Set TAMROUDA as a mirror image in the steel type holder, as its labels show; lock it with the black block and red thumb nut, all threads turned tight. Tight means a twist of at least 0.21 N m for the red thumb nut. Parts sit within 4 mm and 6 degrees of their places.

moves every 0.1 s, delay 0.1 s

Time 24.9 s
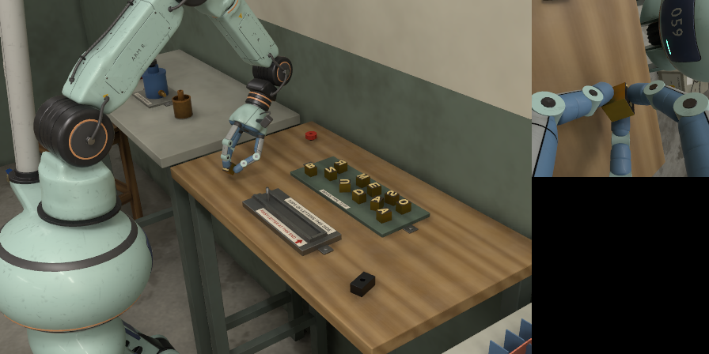C529 R467679592454570445411462526017t500484646i513508646m483510647e454570587

R502508503489500510500t499512494
R501506502492500507500t499512494
R501504501495500504500t499512494
R501501500498500502500t499511494
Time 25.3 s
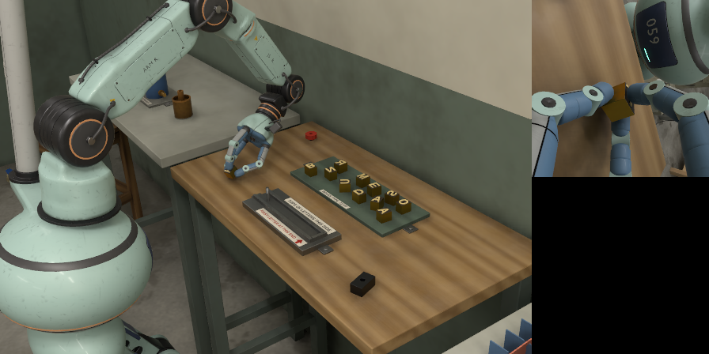C529 R467682593444551434418454534017t500484647i513508646m484510647e460586594

R500500500t499511494
Rt499512495
Rt499512495
Rt499512495
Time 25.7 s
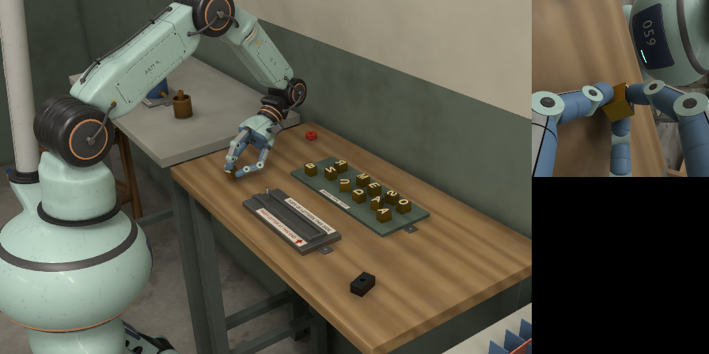C529 R467682593444550434418453534017t500484647i513508646m484510647e461587595

R500501500t499512494
R500502500t499512494
R500502500t499512494
R500502500t499512495i493497497
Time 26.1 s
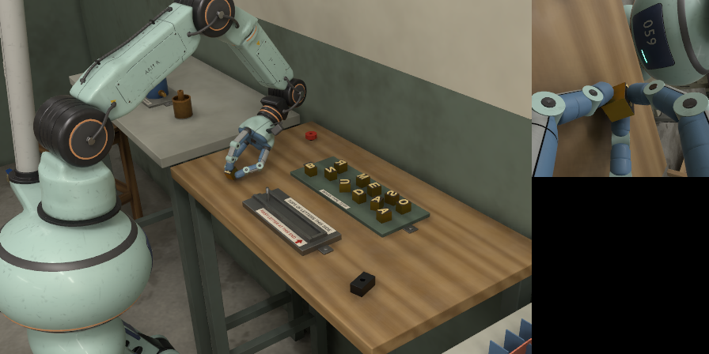C529 R467683593444550434418453534017t500484647i513508646m484510647e461587595

R500502500t499512495
R500502500t499512495
R500502500t499512494
R500502500t499512494
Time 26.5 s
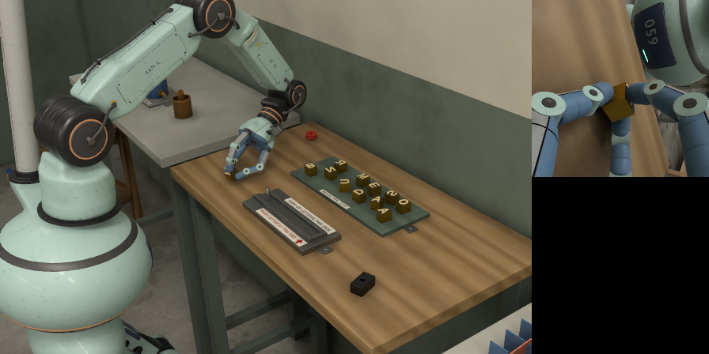C529 R467684593444550434418453534017t500484647i513508646m484510647e461588595

Rt499512494
Rt499511494
Rt499511494
Rt499511495
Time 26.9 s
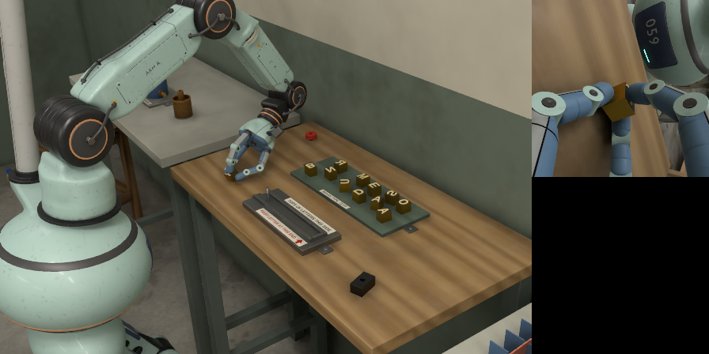C529 R467684593444550434418453534017t500484646i513508646m484510647e461588595

Rt499511495
Rt499511495
Rt499512495
Rt499512495
Rt499508497i495498498m511491494
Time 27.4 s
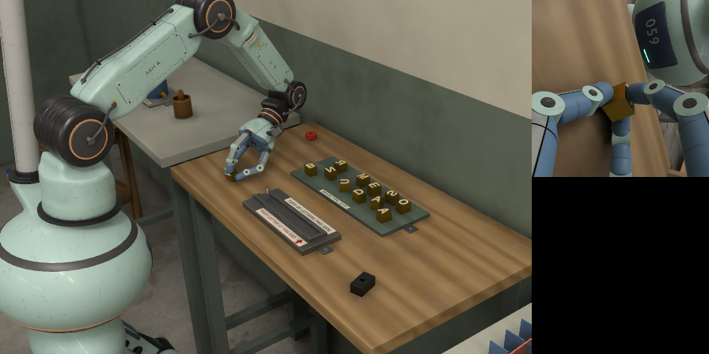C529 R467684593444550434418453534017t500484647i513508646m484510647e461588595

Rt500502499i499500500m503498499
Rt500498500i501501500m499501500
Rt500496500i503502500m497501500
Rt500493500i506503500m495502500
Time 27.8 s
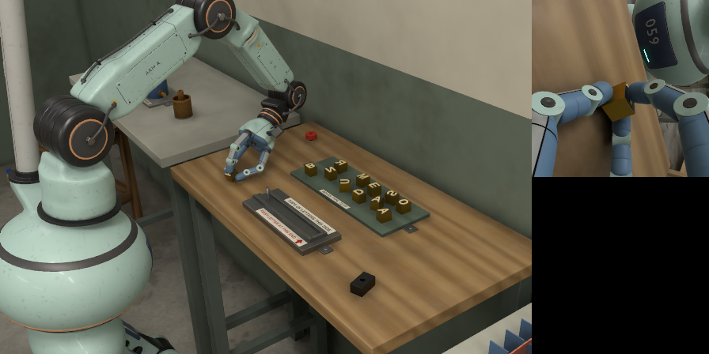C529 R467684593444550434418453534021t500482647i514508646m483511648e461588595

Rt500491499i508504500m493503499
Rt500494499m496502499
Rt500495500
hold
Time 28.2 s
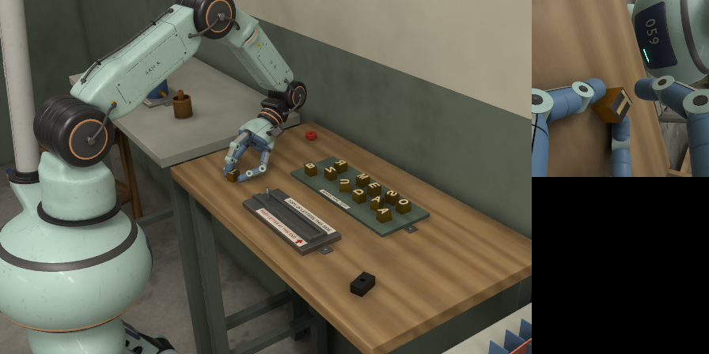C529 R467684593444550434418453534034t500476646i521512646m477514647e461588595

Rt500496501
R500500500
R500496500500499499500
R499492499501499498500t500496502
R499487499503500497500t500499501
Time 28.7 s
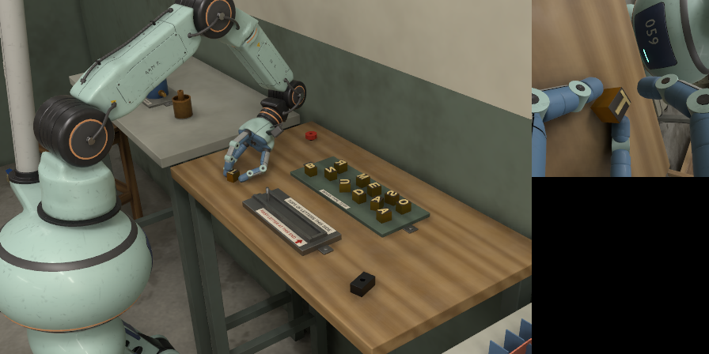C529 R467683593445550433418454533037t500472646i522513646m477514646e460586595

R499484499505500496500t500501500
R498482498507500494500t500502499
R498482498509500492500
R498488497512500490500t500501500
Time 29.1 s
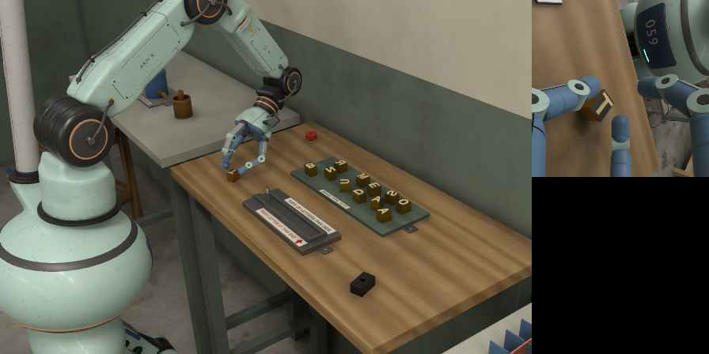C529 R467676593449560438414458529037t500473647i522513646m477514646e455573589

R498495497513500488500
R498497497514500487500
R498498498516500486500
R498499498517500486500
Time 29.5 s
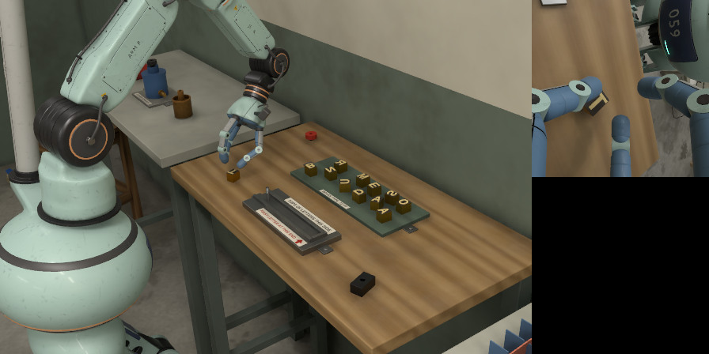C529 R466674592462579453408468522036t500473647i522513646m477514646e447558580

R498499498518500485500
R499500498519500483500
R499500499519500483500
R500501500518500484500
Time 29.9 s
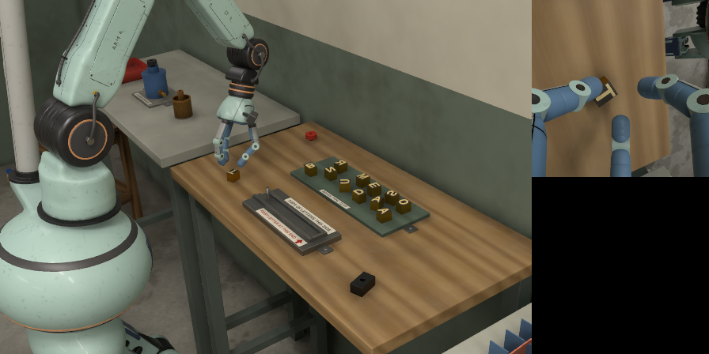C529 R466675592482596478402485515036t500474647i522513646m477514646e435546568

R501501501515501487500
R501501501511500490500
R501501500507500494500
hold
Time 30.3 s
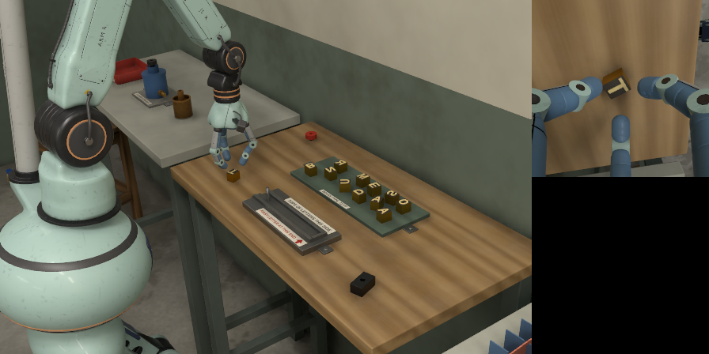C529 R467675593499600498401499513036t500474647i522513646m477514646e429541562

hold
R500499501500503500500
R500498501500508500500
R501497500500516500500
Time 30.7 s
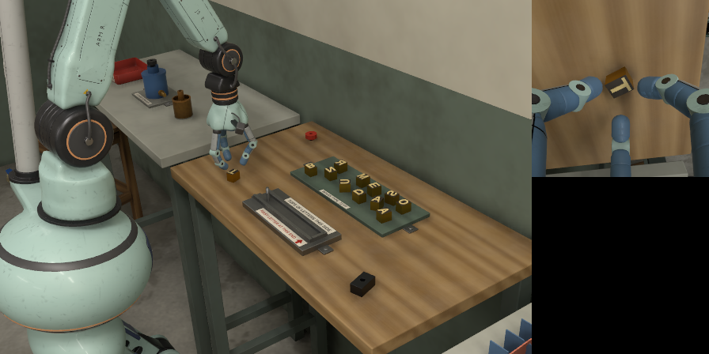C529 R467675593500600499401500515036t500474647i522513646m477514646e429541561

R501497500500522500500
R501498500500526499500
R502499501500527499500
R501500501500522500500
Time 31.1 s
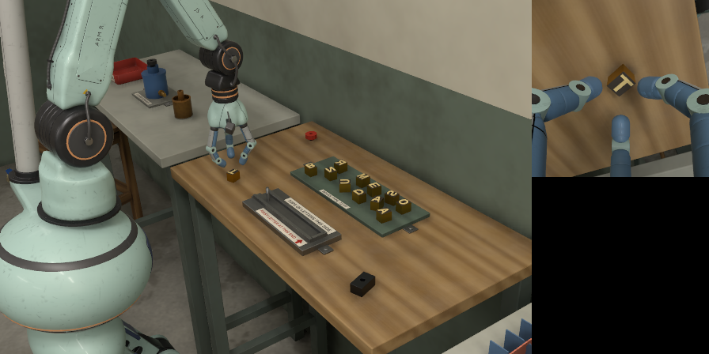C529 R467674593501600500413501549036t500474647i522513646m477514646e428541561

R501501500500513500500
R501502500500506500500
R500503500
R500503500
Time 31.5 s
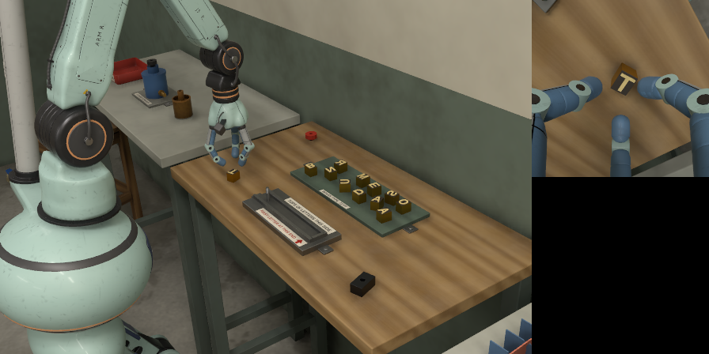C529 R468674593500600500423500564036t500474647i522513646m477514646e429541561

R500502500500500500500
hold
hold
R499502499
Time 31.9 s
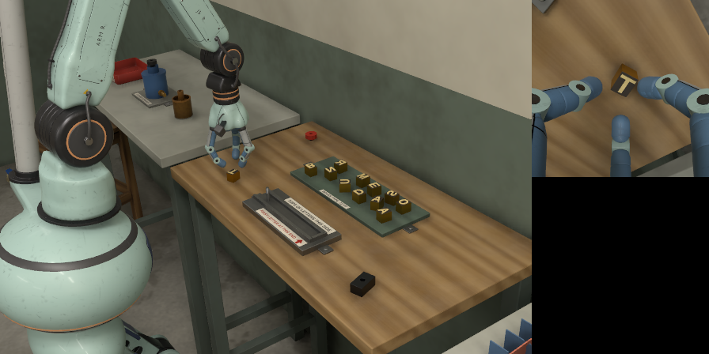C529 R468675593500600500423500564036t500474647i522513646m477514646e429541562

R499503499
R500506499500501500500
R500508499
R500510499
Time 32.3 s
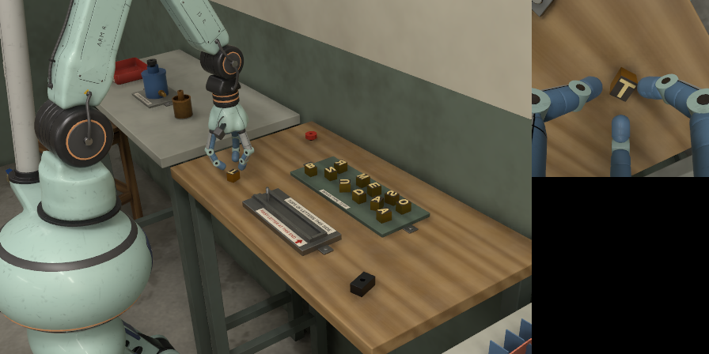C529 R468678593500600500423500564036t500474647i522513646m477514646e431542563

R500512500501500500500
R500512500
R500509500
R500506500
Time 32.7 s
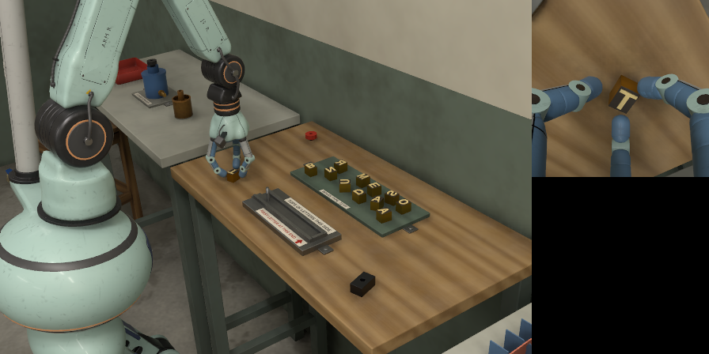C529 R468682593500600501423500564036t500474647i522513646m477514646e434544565

R500504500
hold
hold
R500500500t500505500i496498500m504497500
hold
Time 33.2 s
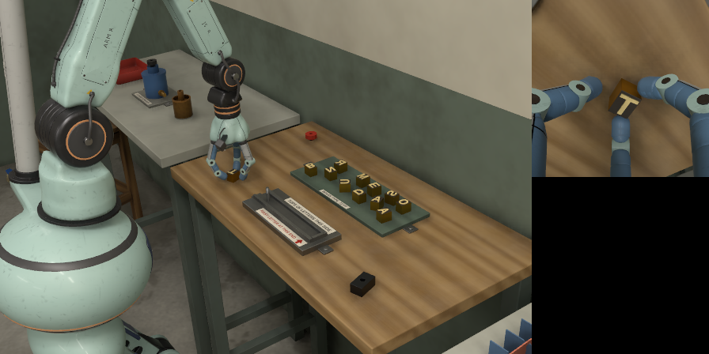C529 R468683593500600501423500564036t500474647i522513646m477514646e435545566

Rt500505500
Rt500505500i496498500m504498500
Rt500505500i500501500m500501500
Rt500505500i501501500m500501500
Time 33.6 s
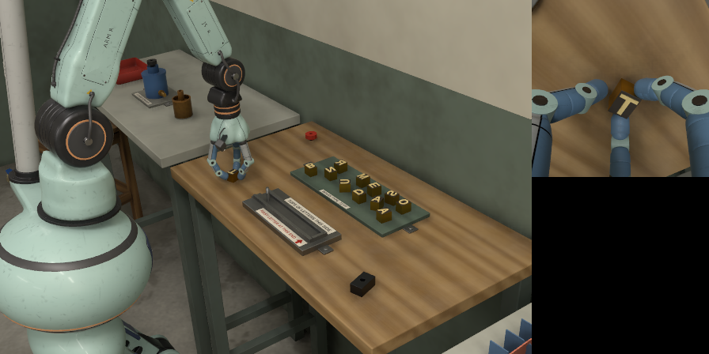C529 R468683593500600501423500564027t500480647i519511647m480511647e435545566

Rt500505500m500501500
Rt500505500
Rt500505500
Rt500505500
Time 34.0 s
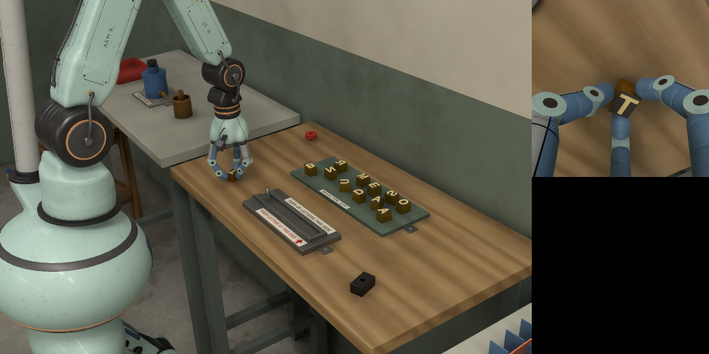C529 R468683593500600501423500564025t500486647i521512647m480512647e435545566

Rt500505500
Rt500502498i496498498m505497498
Rt500504497i492495497m509494496
Rt500504497i491495497m509494496
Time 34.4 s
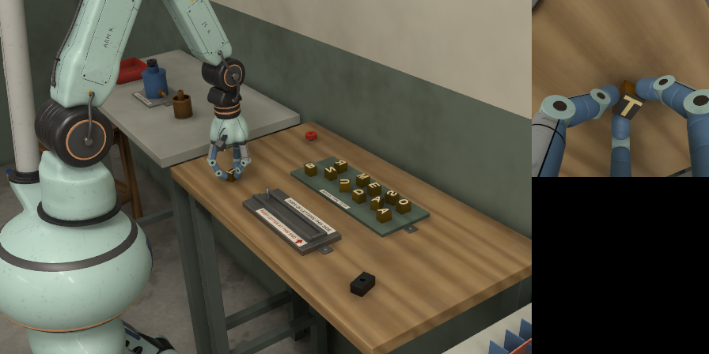C529 R468683593500600501423500564021t500491647i520512646m480512647e435545566

Rm508496497
hold
hold
R500493500
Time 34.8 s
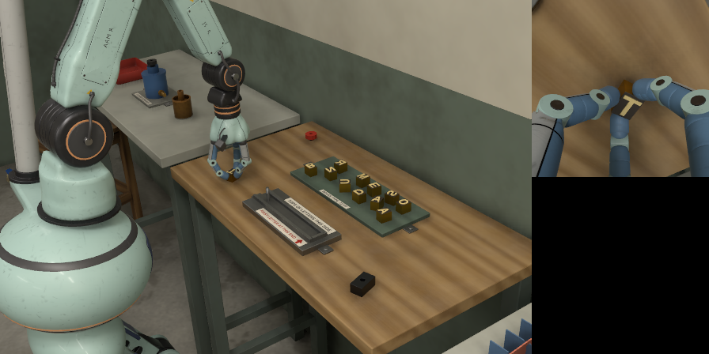C529 R468683593500600501423500564018t500491646i519510646m482510646e435545566

R500485500
R500474500
R501467499500501500500
R503472495500507500500
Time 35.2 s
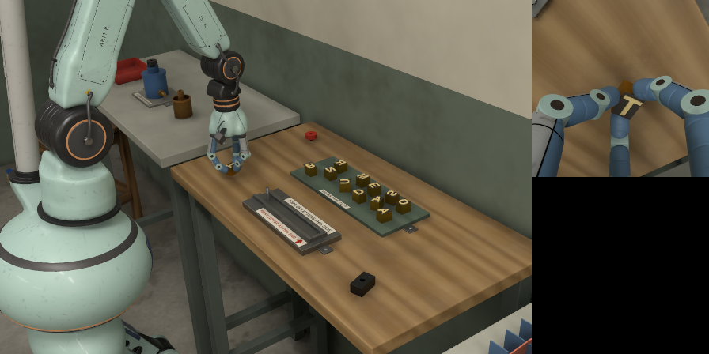C529 R468675593500600501424500564018t500491646i519510646m482510646e428540560

R505482490500514500500
R510490483499524500500
R514497477499533501500
R517500472500541500500
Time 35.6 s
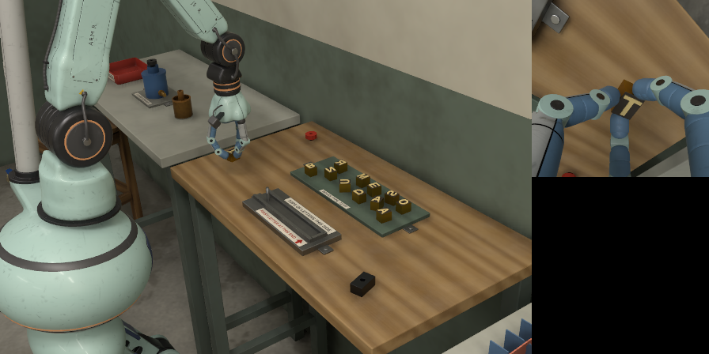C529 R471668587500600500444500583018t500491646i519510646m482510646e425538556

R517501470500544499500
R517500468499545499500
R518500469499545500500
R519500469500546500500
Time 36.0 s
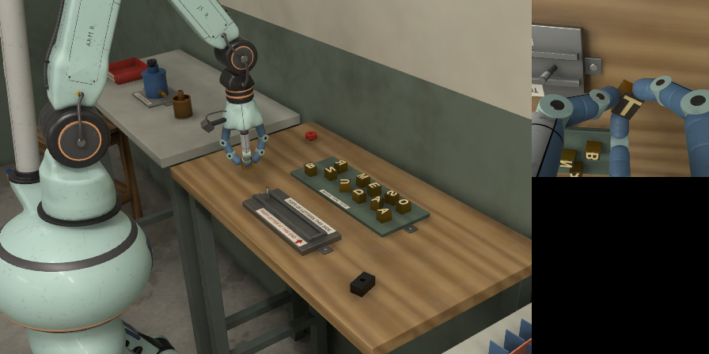C529 R478668575501600500498500600018t500491646i519510646m482510646e427539553

R518500469500545500500i493496497
R518500468499546499500
R518500468499546499500
R518499468500545500500
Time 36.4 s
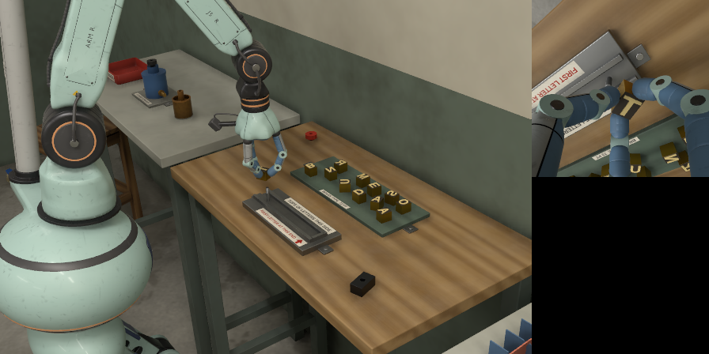C529 R486668562501600500563499578018t500491646i519510646m482510646e431539550

R518499469500545500500
R518500469499545499500
R518500469499545499500
R517500469500545500500
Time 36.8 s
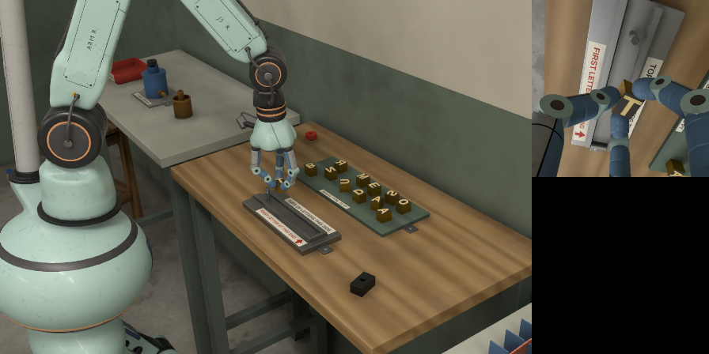C529 R496668546501600500599499511018t500491645i519509646m482510646e437542546

R517500469500545500500
R518500469500545499500
R518500470500544499500
R516501473500539500500t500503499i492496496
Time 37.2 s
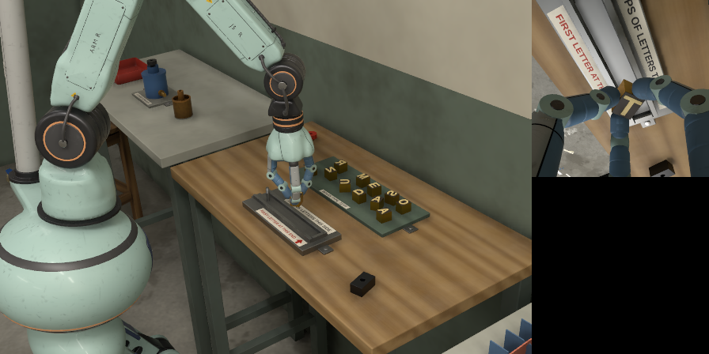C529 R504668533501600500584499446018t500491645i519509646m482510646e443544541

R513503477499533500500
R508507485499521500500
R504510492500512499500
R502509497500505499500
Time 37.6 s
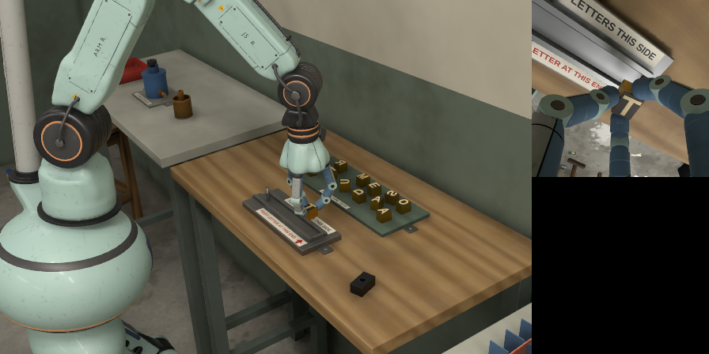C529 R509671524501600500555499416018t500491646i519509646m482510646e448547538

R501506500
R500503501
Ri492498497
hold
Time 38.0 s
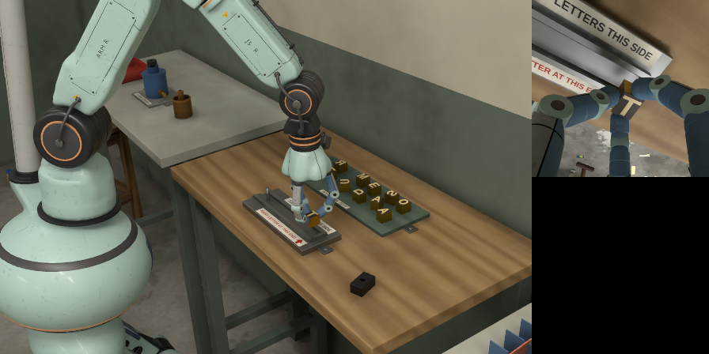C529 R509673524501600500553499415018t500491646i519508646m482510646e449548538

hold
R500501500500501500500
R501502500500502500500
R501504500499502501500
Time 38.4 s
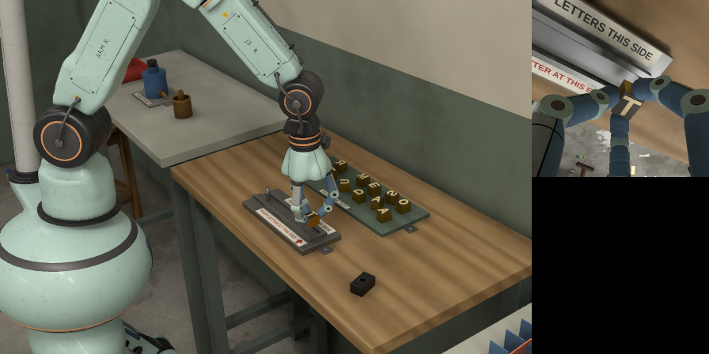C529 R509673524502600500552499415018t500491646i519509646m482510646e450548538

R501506500499502501500
R501509500500502501500
R500510500
R500509500
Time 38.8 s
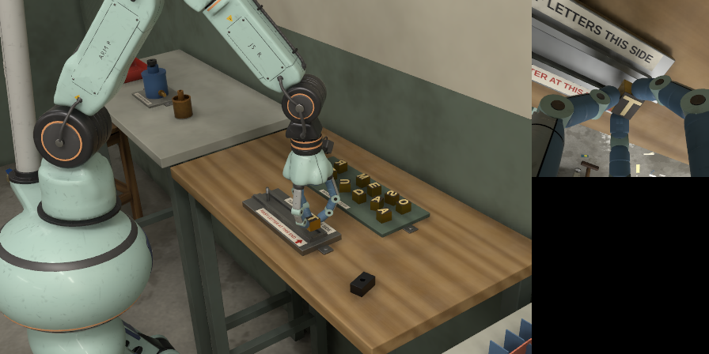C529 R510676524500600499550499413018t500491646i519509646m482510646e452550538

R500507500
R500505500
R500503500
hold
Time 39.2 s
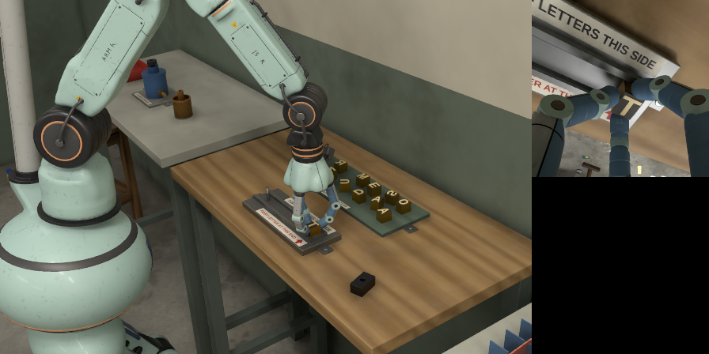C529 R510679524500600499550499413018t500491646i519509646m482510646e454552538

R500500499
R501500498i492498497m507496497
hold
hold
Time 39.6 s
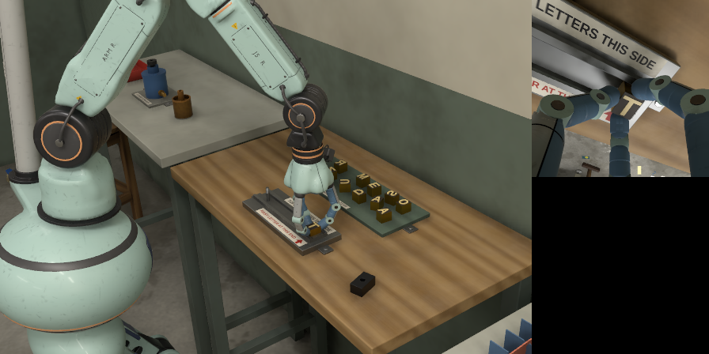C529 R510680524500600499550499413018t500491646i519509646m481509646e454552537

hold
Rt500502499i496499498m504498498
Rt500499500i500499500m500501500
Rt500498500i502501500m498501500
Rt500496500i503502500m496502500
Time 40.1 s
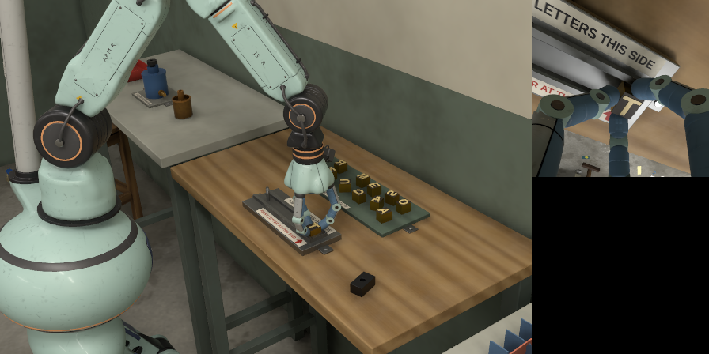C529 R510680524500600499550499413019t500490646i519509646m481509646e454552537

Rt500485500i508506500m492505500
Rt500485500i507506500m494505500
Rt500489500i503503500m499502500
Ri497500500m503500500
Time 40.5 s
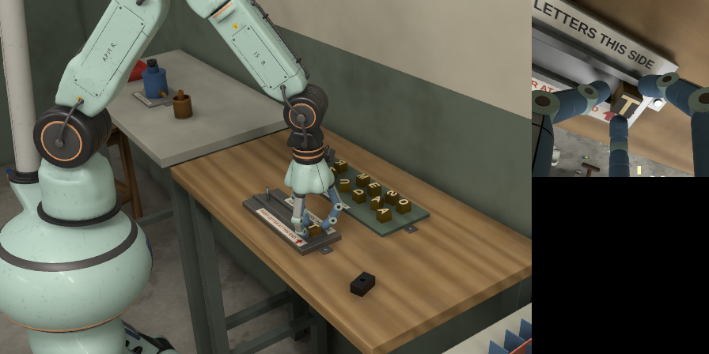C529 R510680524500600499550499413037t500478646i525513646m475513646e454552537

R500497500
R500492500
R500484500
R501477500500501500500
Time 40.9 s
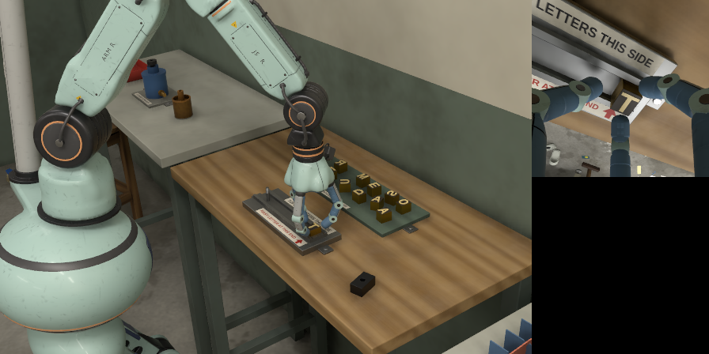C529 R510677524500600499550499413036t500474646i523513646m477513646e452550538

R507477503500503500500
R515486508500507500500
R526494514500513500500
R537498520500519500500
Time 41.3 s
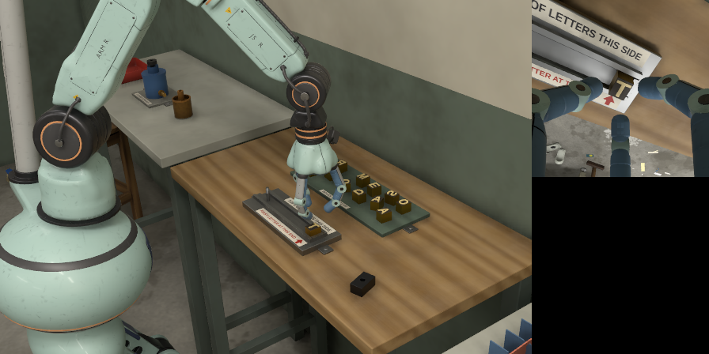C529 R514669526500600499543499410036t500474646i523513646m478513646e451550539

R544500524500522500500
R547501526500524500500
R546502525500523499500
R543503524500522499500
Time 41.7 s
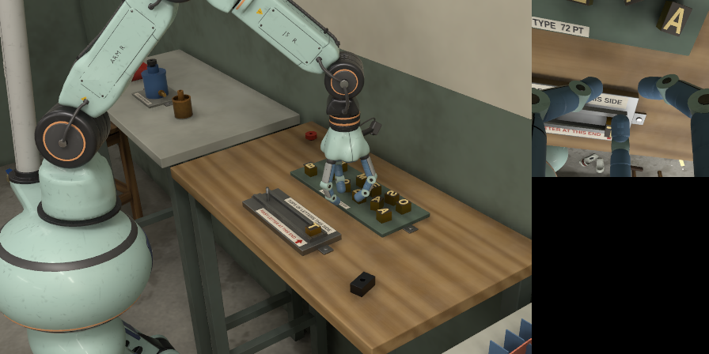C529 R531669535500600499515499401036t500474646i523513646m478513646e460557542

R534506519500518499500
R524510513500512499500
R514511507501507499500
R505509503
